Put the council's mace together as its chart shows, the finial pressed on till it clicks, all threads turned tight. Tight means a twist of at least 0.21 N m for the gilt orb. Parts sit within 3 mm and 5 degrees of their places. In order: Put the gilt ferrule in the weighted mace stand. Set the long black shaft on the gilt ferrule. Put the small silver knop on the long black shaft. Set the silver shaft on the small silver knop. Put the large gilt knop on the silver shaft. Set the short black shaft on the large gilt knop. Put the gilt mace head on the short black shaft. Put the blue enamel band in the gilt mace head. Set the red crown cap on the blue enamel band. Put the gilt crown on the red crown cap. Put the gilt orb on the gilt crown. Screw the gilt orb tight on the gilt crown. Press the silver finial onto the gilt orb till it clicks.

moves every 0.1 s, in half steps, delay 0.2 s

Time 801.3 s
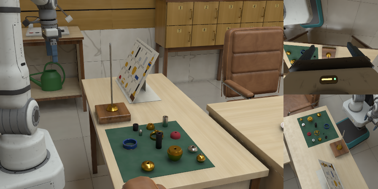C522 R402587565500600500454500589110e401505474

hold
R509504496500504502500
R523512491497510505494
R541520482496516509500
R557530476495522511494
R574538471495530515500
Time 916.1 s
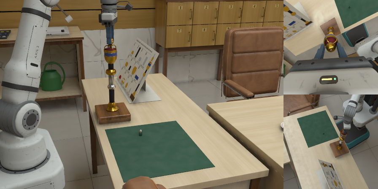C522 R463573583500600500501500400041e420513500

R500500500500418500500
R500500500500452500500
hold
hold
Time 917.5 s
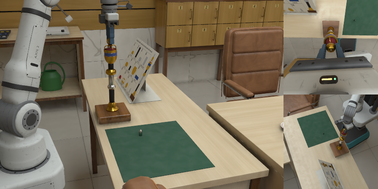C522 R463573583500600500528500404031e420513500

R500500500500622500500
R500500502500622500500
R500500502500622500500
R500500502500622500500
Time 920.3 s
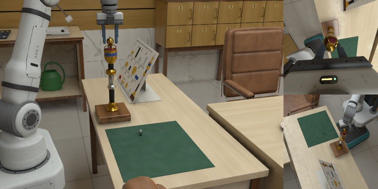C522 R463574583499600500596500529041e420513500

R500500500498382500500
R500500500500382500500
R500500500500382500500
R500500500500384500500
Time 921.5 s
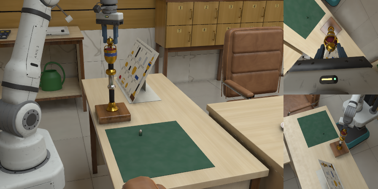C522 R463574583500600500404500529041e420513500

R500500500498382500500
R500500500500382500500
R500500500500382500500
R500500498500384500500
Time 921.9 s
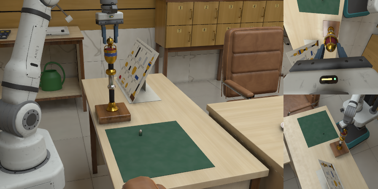C522 R463573583500600500415500448041e420513500

R500500500500384500500
R500500500500382500500
R500498500498384500479
R500498500498400500500
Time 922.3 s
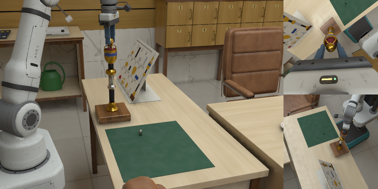C522 R463574583500600500482500402041e420513500

R500500500500422500500
R500500500500454500500
hold
hold
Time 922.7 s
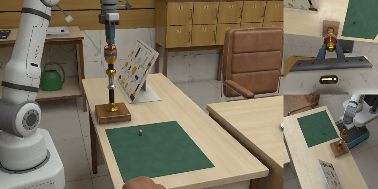C522 R463573583500600500551500414031e420513500

hold
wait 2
R500500500500524500500
R500500500502552500500
R500500500502582500500
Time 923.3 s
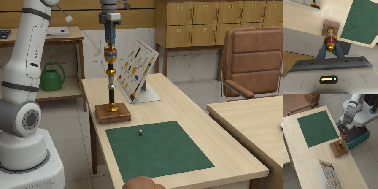C522 R463573583500600500558500418031e420513500

R500500500502604500500
R500500500502614500500
R500500500502616500500
R500500500502618500500
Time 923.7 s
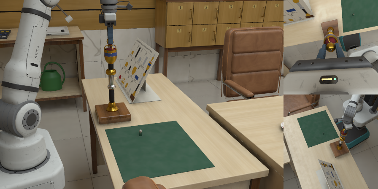C522 R463573583500600500508500400031e420513500

R500500500502618498500
R500500500500618498500
R500500502500618498500
R500500502500618498500
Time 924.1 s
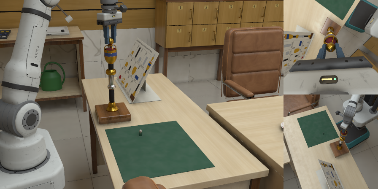C522 R463573583499600500431499428031e420513500

R502500502500618498500
R502500502500616498500
R502500502500616498500
R502500502500618498500
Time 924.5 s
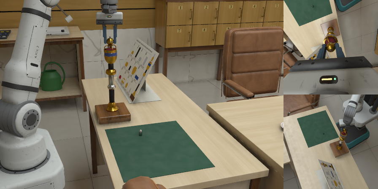C522 R463573583499600499400499505031e420513501

R502500500500618498500
R502500500500618498500
R502500500500618498500
R502500500500618498500
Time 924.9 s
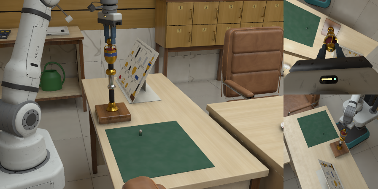C522 R463573583499600500437499578031e420513500

R502500500500618498500
R502500500500618500500
R502500500500614500500
R502500500500588500500
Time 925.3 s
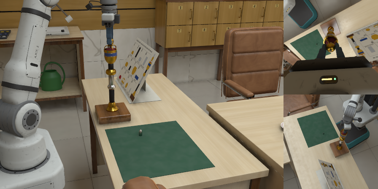C522 R463574583500600500516500599031e420513500

R502500500500560500500
R500500500500488500500
hold
hold
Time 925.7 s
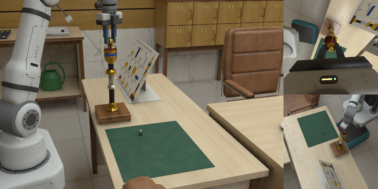C522 R463574583500600500571500570031e420513500

hold
hold
R500500500500514500500
R500500500500528500500
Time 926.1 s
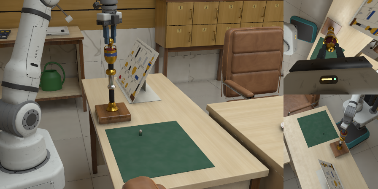C522 R463574583500600500562500579031e420513500

R500500500500538500500
R500500500500540500500
R500500500500542498500
R500500500500542498500
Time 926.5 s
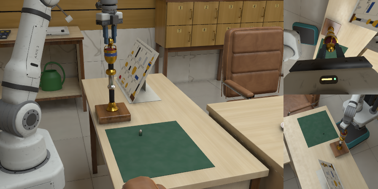C522 R463574583500600500575500566031e420513500

R500500500502540500500
R500500500502538500500
R500500500500526500500
hold
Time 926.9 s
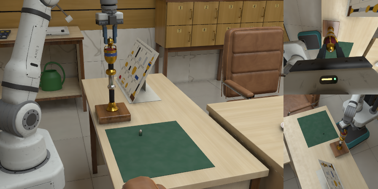C522 R463574583500600501591500542031e420513500

hold
R500500500500502500515
hold
hold
hold
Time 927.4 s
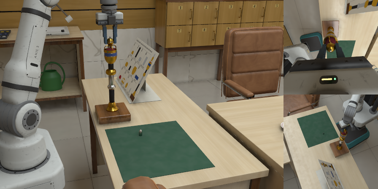C522 R463574583500600500594500535031e420513500

hold
hold
R500496500
R500484498
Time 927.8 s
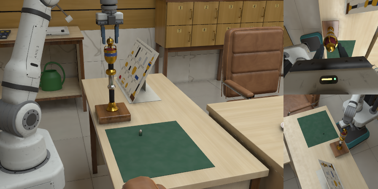C522 R463574583500600500594500535046e420513500

R503470495502498500500
R515458479510496502500
R529464461517492506500
R541512446524490511500
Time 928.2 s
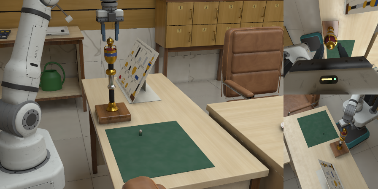C522 R463570582500600501593500536046e420513500

R546570441528488512494
R546604441528488512500
R544610440526490512492
R541612444524490513500
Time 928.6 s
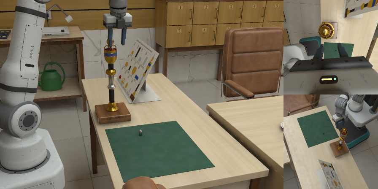C522 R472576571491598519591500542046e419509489

R541614446524490513500
R538614447524490511500
R538614447522490511497
R538614449522490513500
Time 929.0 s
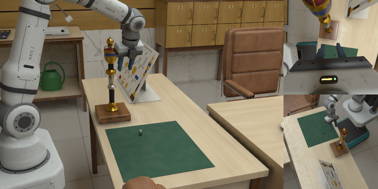C522 R481600560480591535587500549038e424509485

R540616449522490513500
R538616449520490513500
R536612451520490513497
R532600458518490512500
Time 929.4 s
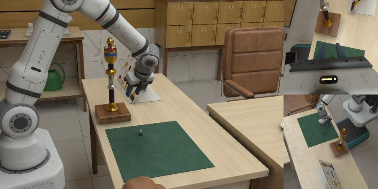C522 R489624549469582548584500554035e440515487

R529584463514492509500
R521564472511494507500
R515548479509496506500
R508526490
